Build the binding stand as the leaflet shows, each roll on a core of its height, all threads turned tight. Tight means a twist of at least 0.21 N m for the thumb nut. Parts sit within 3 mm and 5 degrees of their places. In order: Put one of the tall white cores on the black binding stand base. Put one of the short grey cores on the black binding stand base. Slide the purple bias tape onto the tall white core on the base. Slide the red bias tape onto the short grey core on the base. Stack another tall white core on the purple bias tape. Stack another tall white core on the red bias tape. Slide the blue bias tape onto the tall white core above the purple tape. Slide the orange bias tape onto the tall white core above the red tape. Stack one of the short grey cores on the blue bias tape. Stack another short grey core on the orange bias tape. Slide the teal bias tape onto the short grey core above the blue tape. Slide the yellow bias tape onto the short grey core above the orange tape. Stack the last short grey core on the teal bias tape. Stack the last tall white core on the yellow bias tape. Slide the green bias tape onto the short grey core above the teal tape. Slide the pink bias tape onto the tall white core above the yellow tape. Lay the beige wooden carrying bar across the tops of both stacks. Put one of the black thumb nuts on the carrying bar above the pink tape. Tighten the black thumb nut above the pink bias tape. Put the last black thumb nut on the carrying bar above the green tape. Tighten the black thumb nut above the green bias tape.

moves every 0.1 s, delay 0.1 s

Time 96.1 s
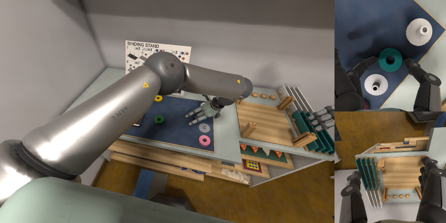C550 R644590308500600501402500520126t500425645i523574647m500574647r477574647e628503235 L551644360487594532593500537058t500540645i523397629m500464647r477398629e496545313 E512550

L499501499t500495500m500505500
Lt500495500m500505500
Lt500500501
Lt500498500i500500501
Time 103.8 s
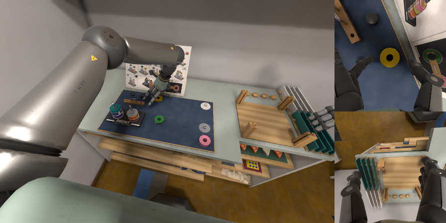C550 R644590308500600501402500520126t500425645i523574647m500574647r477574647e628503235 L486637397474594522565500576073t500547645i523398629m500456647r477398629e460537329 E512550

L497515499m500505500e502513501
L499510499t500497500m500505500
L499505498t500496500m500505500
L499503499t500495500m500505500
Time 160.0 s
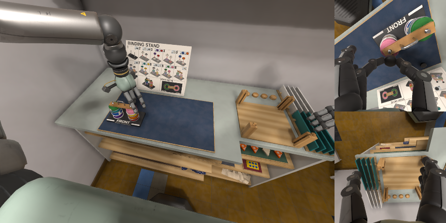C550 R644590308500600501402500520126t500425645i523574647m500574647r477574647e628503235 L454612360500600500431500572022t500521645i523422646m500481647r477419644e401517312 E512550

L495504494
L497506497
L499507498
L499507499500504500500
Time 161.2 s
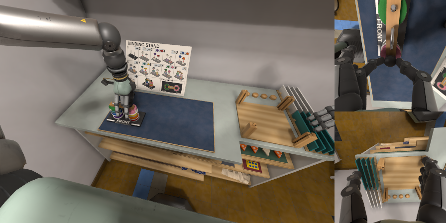C550 R644590308500600501402500520126t500425645i523574647m500574647r477574647e629503236 L453616358500600499532501595022t500520645i523422646m500481647r477419644e400517312 E512550

L500500500500550499500
L500500500500546500500
L500500500500529500500
L500500499500510500500
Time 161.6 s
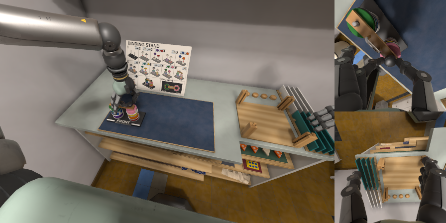C550 R644590309500600501402500520126t500425645i523574647m500574647r477574647e629503236 L453616358500600499590501544022t500520645i523422646m500481647r477419644e401516312 E512550

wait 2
L500499500t500495498m500509497
Lt500499500m500501500
L500499499t500501500m500499500
L499499499t500501500
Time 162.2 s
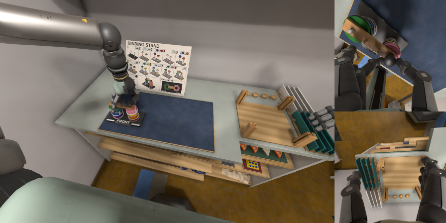C550 R644590308500600501402500520126t500425645i523574647m500574647r477574647e628503236 L453615358499600499592501540024t500521645i523422646m500479647r477419644e401516312 E512550

Lt500501500
L499498499t500502500m500500499
L499494499t500505500i500498499m500496500r500499499
L499489498i500487493m500496500r500489493
L499488498i500481489m500497500r500486492
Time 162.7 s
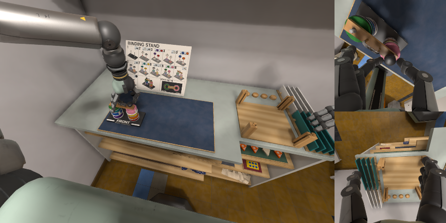C550 R644590308500600501402500520126t500425645i523574647m500574647r477574647e629503235 L453614358500600499592501540030t500524645i523421645m500477647r477418643e401515311 E512550

L499490499t500501500i500482488m500499500r500487491
Lr500489492
L499498499r500492493
Li500497498
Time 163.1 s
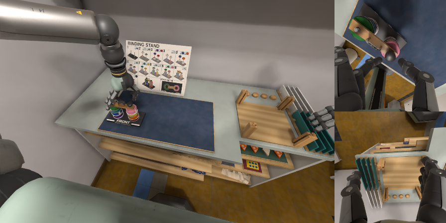C550 R644590308500600501402500520126t500425645i523574647m500574647r477574647e628503235 L453611358500600499592501540034t500526645i523404635m500475647r477399631e400514310 E512550

Lr500498498
L500500499500497500500t500498500i500493494m500502500
L500500499501478500500t500494500m500506500
L499499499501458500500m500509500
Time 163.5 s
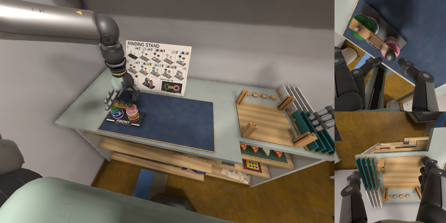C550 R644590308500600501402500520126t500425645i523574647m500574647r477574647e629503235 L453611358499600499589501546032t500525645i523400631m500476647r477400632e400514310 E512550

L499499499500450499500t500494500m500506500
L499500499500449499500t500494500m500506500e499506503
L499500499500449500500t500497499m500505498
L499499499500448501500t500489496i500502502m500517493r500500499
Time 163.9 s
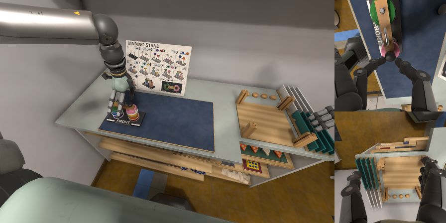C550 R644590308500600501402500520126t500425645i523574647m500574647r477574647e629503235 L453611358500600500524500597015t500518645i523397629m500485647r477400631e398518311 E512550

L499500499500449500500t500499500i500500499m500501500r500498498
L500499499500449500500t500493498i500501501m500508497r500499499e499506502
L500500499500449500500t500502501i500498498m500493503e503498501
L499499499500449500500t500502501e504495500
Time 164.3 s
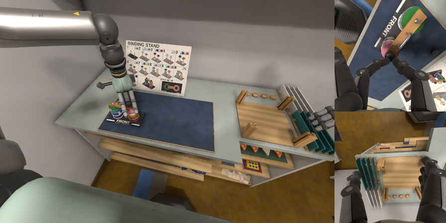C550 R644590308500600501402500520126t500425645i523574647m500574647r477574647e629503235 L453611357500600500448500586003t500513643i523400631m500492644r477402633e398520311 E512550

L499499499500449500500r500496496
L500499499500449500500
L499500499500448500500r500497498e503497501
L499500499500449500500
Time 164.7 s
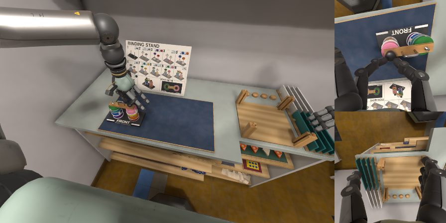C550 R644590308500600501402500520126t500425645i523574647m500574647r477574647e628503235 L453611358500600500406500534011t500515644i523399631m500486646r477402633e397521312 E512550

L500499499500449499500r500496496e501501501
L499500499500448499500
L499499499500448500500e503497500
L499499499500449500500
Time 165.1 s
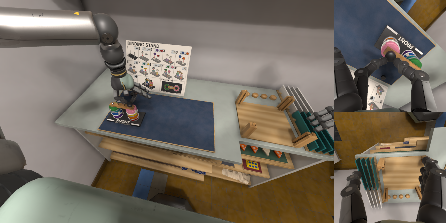C550 R644590308500600501402500520126t500425645i523574647m500574647r477574647e629503235 L453611357500600500414500449012t500515645i523399631m500486646r477398630e398519311 E512550

L500498499500448500500e502501502
L499500499500449500500
L499500499500449500500e501500501
L499500499500453500500e503496500
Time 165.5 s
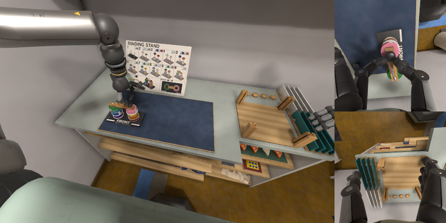C550 R644590308500600501402500520126t500425645i523574647m500574647r477574647e628503235 L453611358500600500466500406012t500515645i523399631m500486646r477398629e397520312 E512550

L499504499500478500500
L499509499500507500500
L499507499500530499500e503499501
L500503499500545499500e504494500
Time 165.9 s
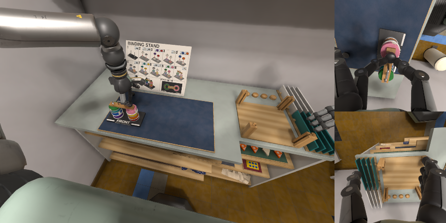C550 R644590308500600501402500520126t500425645i523574647m500574647r477574647e628503235 L453613358500600500484500401011t500515645i523399631m500487645r477398629e398520312 E512550

L500503498500551500500i500498498
L499503498500552500500t500496499i500499499m500504499r500502502
L499503498500553500500t500495498i500502501m500505498r500504503
L499503498500552500500i500503502r500505504
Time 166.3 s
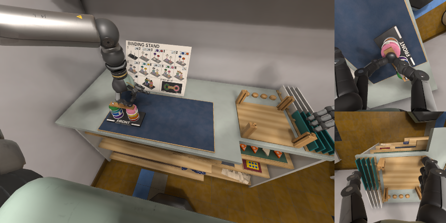C550 R644590308500600501402500520126t500425645i523574647m500574647r477574647e628503236 L453613358501600500421501439009t500515644i523400632m500488645r477399630e398518311 E512550

L498502498500552501500i500502502m500505499r500506504
L498502498500552501500r500504503
L498502498500552500500i500498499r500503503
L498503498500552500500e503501502
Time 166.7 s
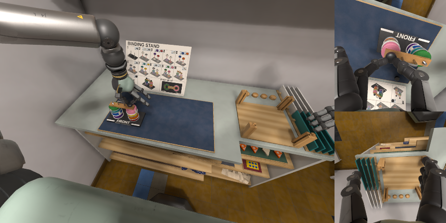C550 R644590309500600501402500520126t500425645i523574647m500574647r477574647e628503236 L453613358500600500401500513009t500514644i523405635m500488645r477405634e399516311 E512550

L498503499500552501500r500504503
L498503499500552501500e503502503
L498503499500552500500i500501501
L498503500500552500500
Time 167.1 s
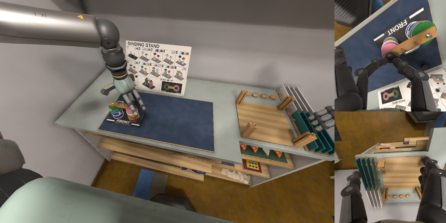C550 R644590309500600501402500520126t500425645i523574647m500574647r477574647e628503236 L453613358500600500438500579009t500514644i523404635m500488645r477408637e399516311 E512550

L498503500500552501500e503500502
L498503500500551501500e500506503
L498503500500552500500t500497499i500499499r500501501
L498503500501552500500
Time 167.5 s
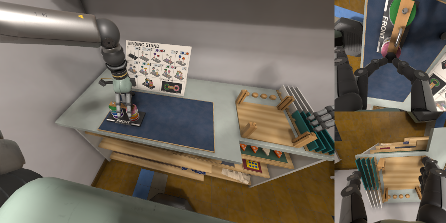C550 R644590309500600501402500520126t500425645i523574647m500574647r477574647e628503236 L453613358500600499511501599009t500514644i523405636m500487645r477409638e400516312 E512550

L498503500501552500500
L499503500501552500500e499504502
L499503501500553500500i500498498
L499503501500549499500
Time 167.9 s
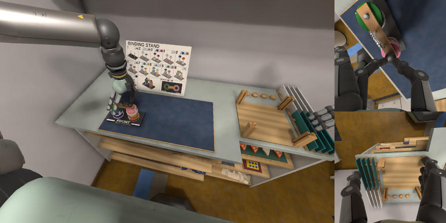C550 R644590309500600501402500520126t500425645i523574647m500574647r477574647e628503236 L453613358500600500578500563009t500514644i523407637m500487645r477409638e400516311 E512550

L499503501501531499500
hold
Lt500497499
Lt500496499i500496497m500508498r500502501
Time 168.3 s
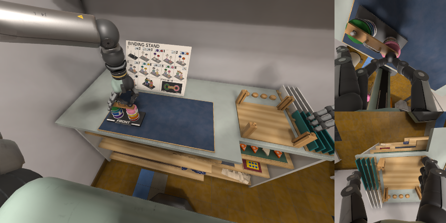C550 R644590309500600501402500520126t500425645i523574647m500574647r477574647e628503236 L453613358500600500595500531009t500514644i523409638m500487645r477410639e400515311 E512550

L500502500500500500500t500495498i500497498m500509497
L500497500500495500500t500494498i500498499m500510497r500504502
L500493500500487500500t500495498i500500499m500509497r500505503
L499493500501471500500t500499499i500500499m500503499r500502501
L499497499501457500500t500506502i500489491m500492503r500485489
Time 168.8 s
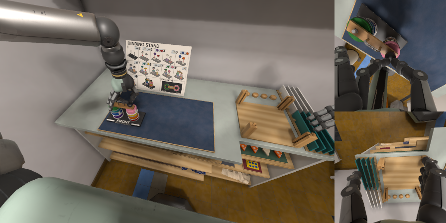C550 R644590309500600500402500520126t500425645i523574647m500574647r477574647e628503235 L453612357500600499592501540000t500510643i523408638m500494643r477414641e400515310 E512550

L499499498500450499500r500485489
L499500499500449499500m500494503r500486490
L499500499500449500500t500502501r500494496e500506503
L500500499500449500500
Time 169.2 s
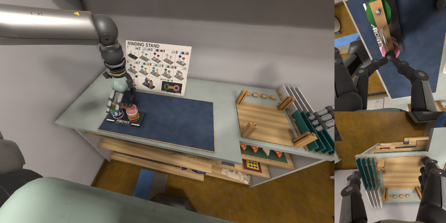C550 R644590308500600501402500520126t500425645i523574647m500574647r477574647e629503235 L453611358500600500543500590010t500515644i523398630m500487646r477400631e398519311 E512550

L500499499500449500500
L499499499499449500500e502503503
L499499499499449500500e505495501
L500499499500449500500
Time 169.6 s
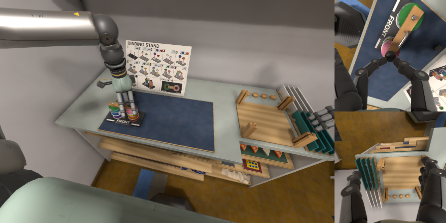C550 R644590308500600501402500520126t500425645i523574647m500574647r477574647e629503235 L453611357500600500466500594012t500516645i523397629m500486647r477398629e397521312 E512550

L500499499500448500500e501503502
L499500499500448500500e502499501
L499499500500448500500e503496500
L499499499500448500500
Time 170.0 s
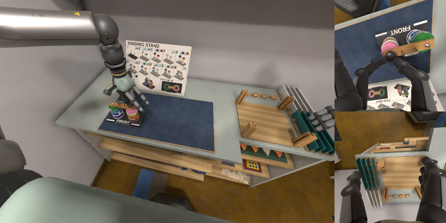C550 R644590308500600501402500520126t500425645i523574647m500574647r477574647e629503235 L453611357500600500410500543012t500516645i523397629m500486647r477398629e397520312 E512550

L499500499500449500500e500504502
L499500499500449500500e503497501
L499499499500449500500e503496500
L500499499500448500500
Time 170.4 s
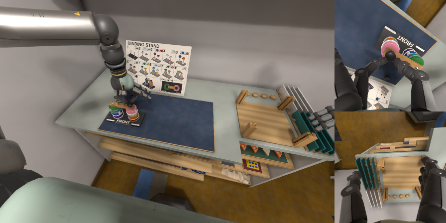C550 R644590308500600501402500520126t500425645i523574647m500574647r477574647e629503235 L453611358500600500406500466012t500516645i523397629m500486647r477398629e398520312 E512550

L500500499500449500500
L499500499500449500500e502498501
L498500499500449500500e503494499
L499500499500453500500
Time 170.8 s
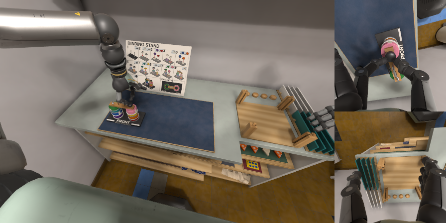C550 R644590308500600501402500520126t500425645i523574647m500574647r477574647e629503235 L453611358500600500457500410012t500516645i523397629m500486647r477398629e398520312 E512550

L500505499500478500500
L499508499500506500500
L499506499500530499500e502498501
L500504498500545499500e503495500
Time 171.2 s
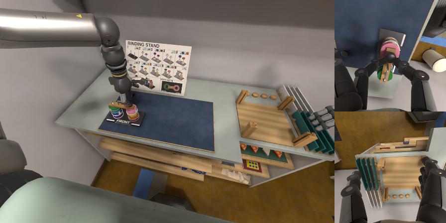C550 R644590308500600501402500520126t500425645i523574647m500574647r477574647e628503235 L453613358500600500490500401011t500516645i523397629m500487646r477398629e398521312 E512550

L500504498500551500500e504495500
L499504498500552500500m500498501e503499501
L499503497500553501500m500497502
L499503498499552501500
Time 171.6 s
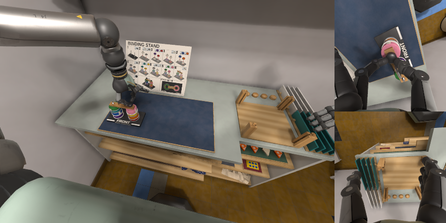C550 R644590309500600501402500520126t500425645i523574647m500574647r477574647e628503236 L453613358500600501427501432010t500516645i523397629m500488645r477398629e398519312 E512550

L499503498499552500500
L498503498500552500500m500496502e505494500
L498503498500552500500
L498504498500552500500m500496503e502501502
